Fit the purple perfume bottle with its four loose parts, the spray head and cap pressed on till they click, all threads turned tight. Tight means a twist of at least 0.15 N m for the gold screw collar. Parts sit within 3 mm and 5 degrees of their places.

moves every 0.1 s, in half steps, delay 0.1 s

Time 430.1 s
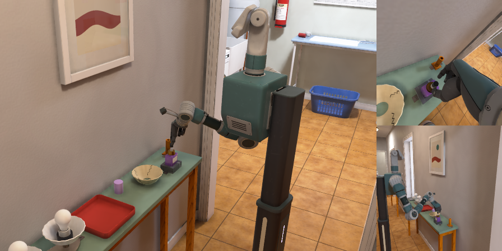C524 R492710687480598494491505599018t515524624i515570625m507544572r490541565l478540559e580694671

R502468499r500499501
R501482497l501499501
Rr500500501
hold
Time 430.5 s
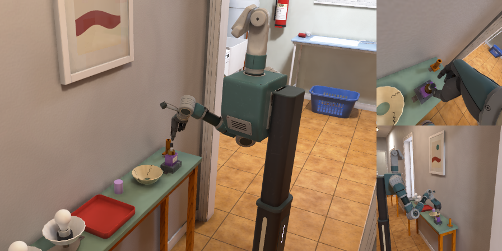C524 R492704688480598494491505599018t515524624i515570625m507544574r490540566l479539560e578693673

R501498497
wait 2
Rt504502501i500504501m500500501
Rt528515498i500521500m499500514r500499505l500500501
Rt547535485i503548491m497529546r498507532l499500514
Rt546552468i509560477m497582544r494547553l492522540
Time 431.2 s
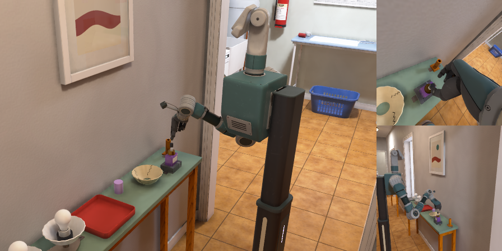C524 R492704688481598494491505599018t524527625i515578626m506543578r490540567l479539560e578693673

Rt519559457i508545476m499601513r490592533l483565536
Rt493549462i508522484m501574484r493589501l482577511
Rt485528479i504508492m501530483r500552482l488558485
Rt491511491i503505494m500510491l497521487
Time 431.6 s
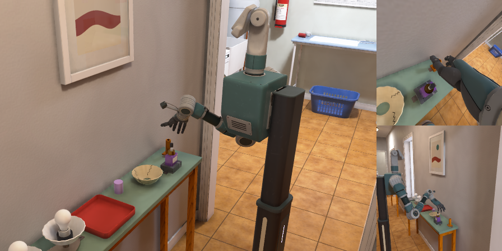C524 R492704688481598494491505599032t567593581i524638603m504641613r481623615l463597603e578693674

Rt495503499m500506493r501509491l500508493
R499490496504496500500r500507493l500504496
R499474496513488501500t498500501m500503497
R493468498522480500500
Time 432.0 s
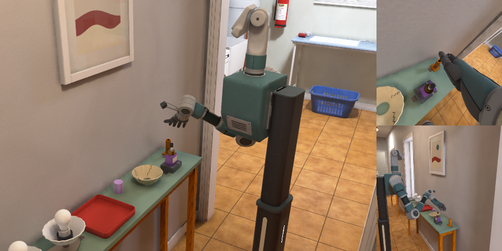C524 R492704688481598495490504599028t556604574i527643597m504652603r482643599l460621587e578693674

R484474502523478500500l500501499
R476498505526478501500
R473526508527476503500
R475548507529474502500
